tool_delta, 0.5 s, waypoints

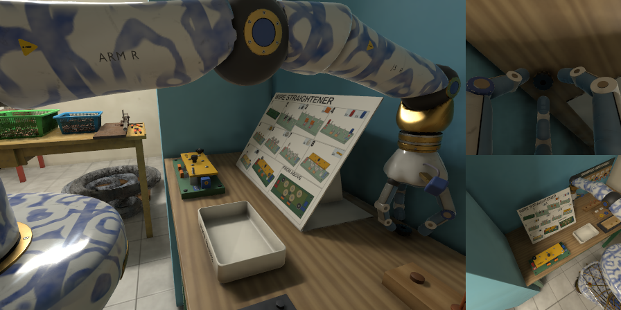R 339 249 378, 7 100 -1, -62 5 78, 42, tips 0 -29 147, 25 15 147, -25 14 147. Base. Camera 280, 0 29 96, 100 -1 0

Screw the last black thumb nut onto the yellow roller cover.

R499500513500500500498t500502500i498499500m502499500 B500500500
